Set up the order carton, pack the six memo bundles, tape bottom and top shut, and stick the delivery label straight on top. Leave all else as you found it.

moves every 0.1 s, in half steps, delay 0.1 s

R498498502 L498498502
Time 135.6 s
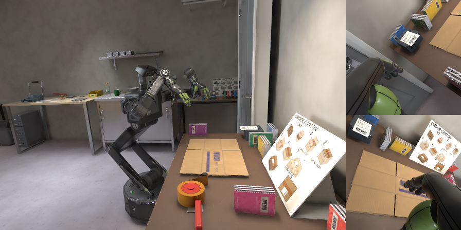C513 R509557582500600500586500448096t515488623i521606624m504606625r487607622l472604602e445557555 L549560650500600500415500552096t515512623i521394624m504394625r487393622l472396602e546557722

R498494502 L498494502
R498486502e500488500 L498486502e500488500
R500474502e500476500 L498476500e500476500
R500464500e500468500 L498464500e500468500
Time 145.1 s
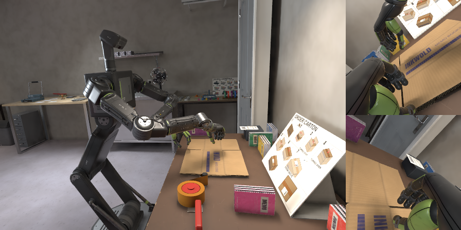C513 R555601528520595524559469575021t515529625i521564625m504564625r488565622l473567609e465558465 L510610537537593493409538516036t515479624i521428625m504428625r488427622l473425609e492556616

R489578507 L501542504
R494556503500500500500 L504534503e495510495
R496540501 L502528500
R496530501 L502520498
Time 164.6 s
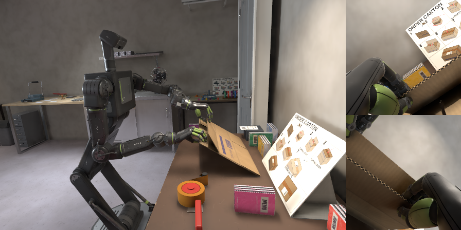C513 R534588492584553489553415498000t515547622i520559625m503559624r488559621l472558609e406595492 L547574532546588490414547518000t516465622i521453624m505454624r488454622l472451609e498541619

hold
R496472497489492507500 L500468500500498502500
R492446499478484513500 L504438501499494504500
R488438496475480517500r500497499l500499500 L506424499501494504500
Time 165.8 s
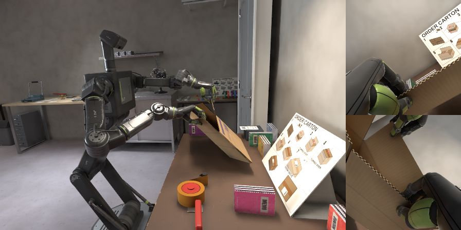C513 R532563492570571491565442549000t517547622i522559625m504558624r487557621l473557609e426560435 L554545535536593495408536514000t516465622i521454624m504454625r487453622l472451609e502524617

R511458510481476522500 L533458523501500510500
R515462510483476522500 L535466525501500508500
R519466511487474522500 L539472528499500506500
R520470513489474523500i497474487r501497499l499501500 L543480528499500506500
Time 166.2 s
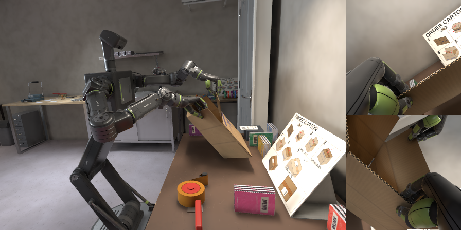C513 R533556493561579492563458566000t517547622i522559625m504558623r487557620l473557609e437543430 L560538538529595496406530515000t516465622i521454624m504454625r487453622l472451609e503518617

R524474513489474523500 L545486528501500506500
R526478514489474525500 L544492530501500506500
R526480514490474525500e540484520 L544496530501500506500e501488496
R524484513490474525500e563474539 L542502530501498506500t503466483m502516489e501490494
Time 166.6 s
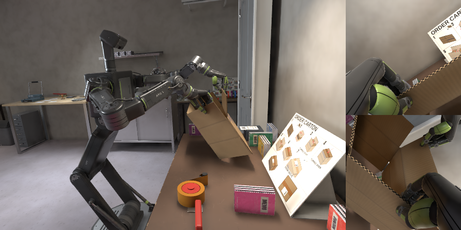C513 R538550495546589495553477582000t517546622i521559625m504558623r488556620l472557609e448534433 L571534544523597496404523515000t516465622i521454624m504453625r487452623l472451609e503516617

R524488513490474525500e561476543 L538508530501498506500
R522494513494474525500t502533479i498473486m500495498r500499500e562478549 L534516529501500506500
R519498511496474526500 L530522528501500504500
R517504508496474526500 L526532528501500504500i497524485r501504498l501502499
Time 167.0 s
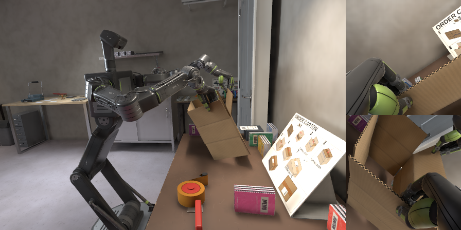C513 R543548497530595497538491592000t517546622i521560625m504558623r488555620l472557609e461529441 L580536550518598496403518516000t516465622i521454624m504454625r487452623l472451609e503515616

R515508508496472526500 L522540527503500506500
R511514508498472526500t501532480i498472486r500498499 L520544529503500506500
R507516507498472526500 L522546529501500506500
R497514510497470522500 L522536529501506504500
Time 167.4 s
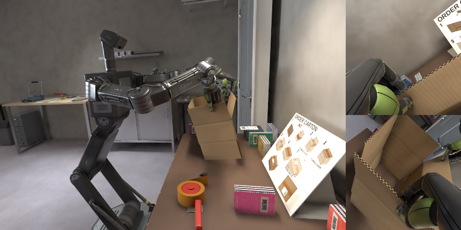C513 R546549499515599500522497597000t517546622i521560625m504557622r488555620l472557609e471525453 L585541554514599497402514517000t516465622i521453624m504454625r487452623l472452609e503517615

R486512514496468516500 L521524525502514500500
R471508516497466510500 L519514523502522500500
R461504519497464504500 L520508519502528498500
R457504520498462502500 L518504517501530496500
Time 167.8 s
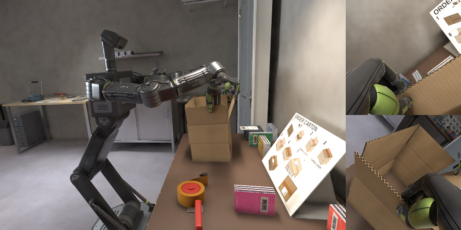C513 R544551501501600501497499600000t517546622i520560625m504557623r488554619l472557609e477522463 L590548559509600496404510528000t516465622i521453624m504453625r487452623l472452609e503518614

R457504522498462502500 L514502516501528496500
R460504523500462502500 L508502517500526498500
R464504523500462502500 L506502517500526498500t502467484m502517488l503500500
R464504523498462502500t501532481i499471486m501497499 L504502517500526498500
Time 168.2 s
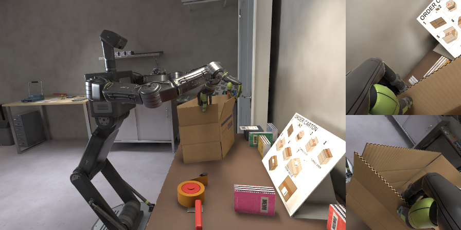C513 R536551506501600501470499595000t516546622i520560625m504557623r488554619l472557609e478523464 L593548562508600495413510548000t516465622i521453624m504453625r487452623l472452609e503518613

R467504522498466502500e506496517 L502500514501522496500
R487504506498490502500 L501500508501504496500
R508504487498518502500 L499500504501484496500
R519506478498530502500 L498500500500476498500
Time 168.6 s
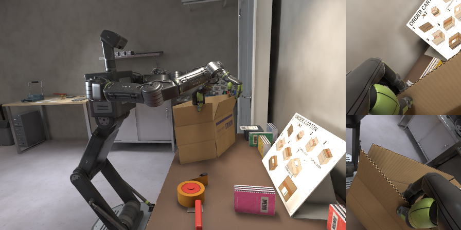C513 R532551509500600501452500588000t516546623i520560625m505557623r488553619l472557609e479522466 L594548563507600493420510560000t517465622i521453624m504454625r488452623l473451609e503517611

R523506479500532500500 L497500494500476498500
R525504479500532500500 L493500493500474498500
R527506480498532500500 L489500492500472498500i497525485m502518487r501506497
R531506482498530500500 L483500494500470498500e501496510
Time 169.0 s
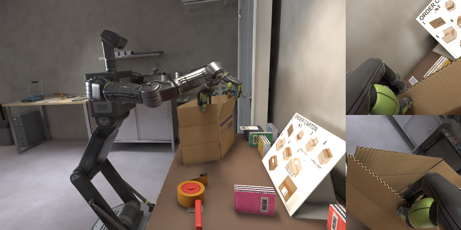C513 R537551505500600501474499596000t515546623i521559625m505558623r488556620l472557609e478522464 L593548562508600495411510545000t516465622i521453624m504453625r487451623l472451609e503519613

R532506484498528500500t502532480i499474486r501495498 L478502495500468498500e498500512
R532508488498526500500 L478502497500470498500e499504506
R530512490498522500500 L480508497500472500500e500504498
R519516495500516500500 L486510496500480498500
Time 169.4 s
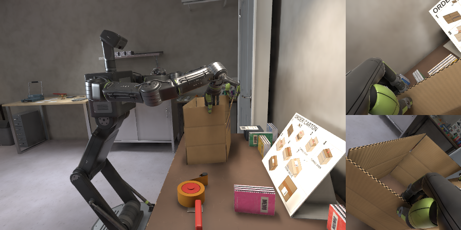C513 R544552501500600501492500600000t515546623i520558625m505558623r488557620l472557609e478521465 L590549561510599497404510528000t515466622i521454624m504453625r487451623l472451609e503519616

R508520499500512500500 L491514495
L493514495500496500500
hold
hold
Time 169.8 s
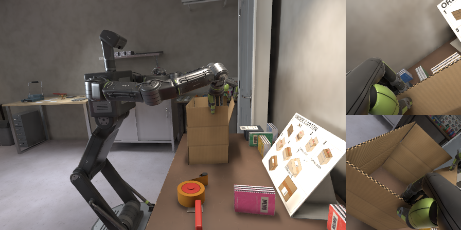C513 R547552500501600501502499600000t514545623i520557624m505558623r488558621l472558609e479521465 L588550561511599498402511517000t515466622i521454624m504453625r487451623l472451609e503519617

hold
Rt502525487i500481492m500497499r500495498 Lt502474490i498519490m502514491r501505497l502501500
Rt500509497i500493498m500499500r500498499 L497508492502500498500t500491497i499507497m501505497r500502499l501500500
Rt500499500i499501500m500501500r500501500l500501500 Lt500501500i500499500m500499500r500499500l500499500
